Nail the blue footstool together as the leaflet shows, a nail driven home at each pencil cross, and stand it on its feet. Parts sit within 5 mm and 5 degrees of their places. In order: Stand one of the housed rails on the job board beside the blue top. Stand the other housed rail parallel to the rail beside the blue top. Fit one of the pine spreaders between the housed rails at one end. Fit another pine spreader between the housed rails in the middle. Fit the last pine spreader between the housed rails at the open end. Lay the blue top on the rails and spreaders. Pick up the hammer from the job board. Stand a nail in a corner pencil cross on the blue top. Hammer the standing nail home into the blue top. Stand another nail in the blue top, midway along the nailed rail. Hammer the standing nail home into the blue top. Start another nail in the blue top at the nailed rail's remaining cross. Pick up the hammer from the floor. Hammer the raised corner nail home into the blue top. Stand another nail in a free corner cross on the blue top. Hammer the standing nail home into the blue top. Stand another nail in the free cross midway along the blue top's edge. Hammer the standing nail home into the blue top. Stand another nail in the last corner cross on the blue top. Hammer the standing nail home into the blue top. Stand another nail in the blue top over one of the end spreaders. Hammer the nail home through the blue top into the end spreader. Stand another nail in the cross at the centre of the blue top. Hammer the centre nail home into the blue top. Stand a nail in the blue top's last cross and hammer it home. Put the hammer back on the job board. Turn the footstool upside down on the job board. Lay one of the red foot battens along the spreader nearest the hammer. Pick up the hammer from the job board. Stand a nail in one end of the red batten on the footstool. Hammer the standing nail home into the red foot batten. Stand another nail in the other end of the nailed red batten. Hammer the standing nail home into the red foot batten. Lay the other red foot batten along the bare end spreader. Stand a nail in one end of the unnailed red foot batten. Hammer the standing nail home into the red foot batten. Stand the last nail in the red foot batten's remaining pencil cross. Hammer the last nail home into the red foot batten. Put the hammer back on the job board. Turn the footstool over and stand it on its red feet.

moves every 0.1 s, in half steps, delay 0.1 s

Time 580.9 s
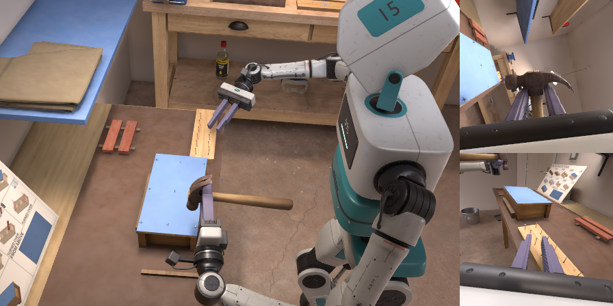C542 R504769580449534421416500554024e611731624 L499732471492482598504402483032e577752387

L499548504494500487500e501500497
L513358481528500542500e501498497
L509330481537500543500
L508438493509500514500
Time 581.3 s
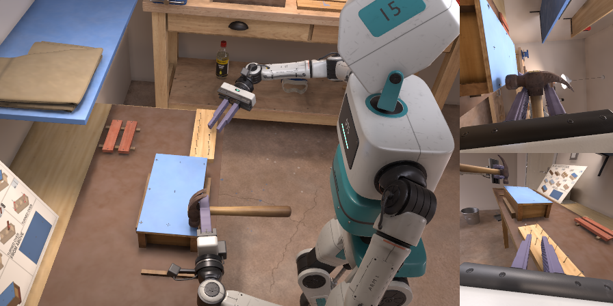C542 R503770580449534421416500554024e611731624 L498731471493480598505402480032e576752388

L495632516475500466500
L485730526456500441500e497498499
L497548503492500488500e501498497
L512366477521498540500e503498495
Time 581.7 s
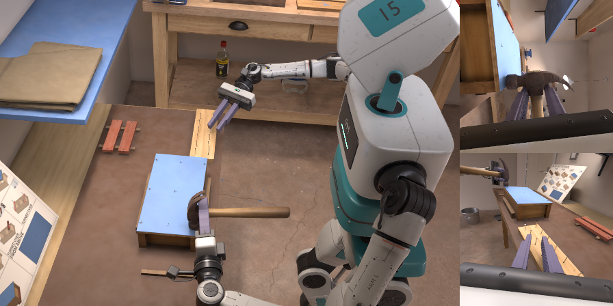C542 R504769579449534421416500554024e611731624 L497749474490494599488401493034e577751387

L508370479511500534500e499482477
L508482491471500503500
L506536498469500489500
hold
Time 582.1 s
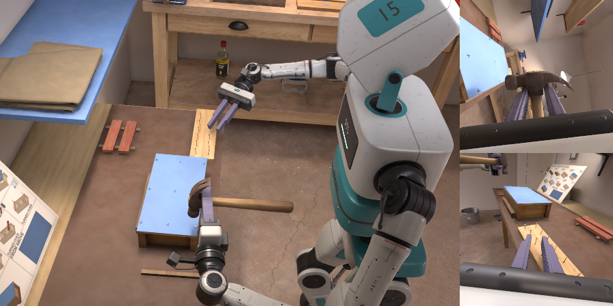C542 R504769580449534421416500554024e611731624 L499736471491499600501400499032e577746382

L500498500
hold
L499490498505500503500
L500456500530500514500
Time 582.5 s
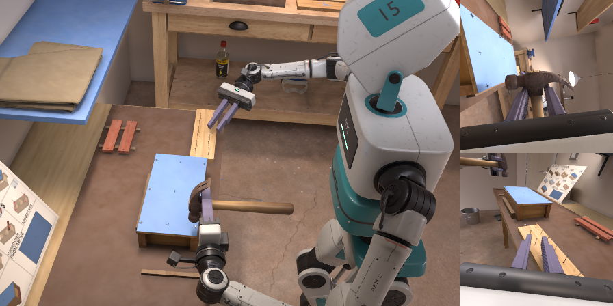C542 R503769580449534421416500554024e611731624 L499737470491500600500400500032e576746382

L502428499552502524500
L502446499539502517500
L499504503510500499500
L489644518471500461500e510496491
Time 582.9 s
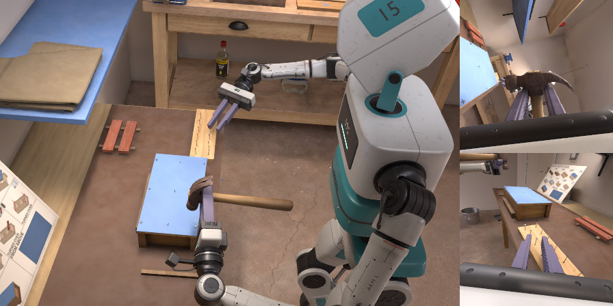C542 R503770580449534421416500554024e611731624 L499727470494474596511404475032e577754390

L488734527451500438500e503494491
L499548504492500488500e503500497
L511358482526498542500e500502500
L507330481537500543500e494504508
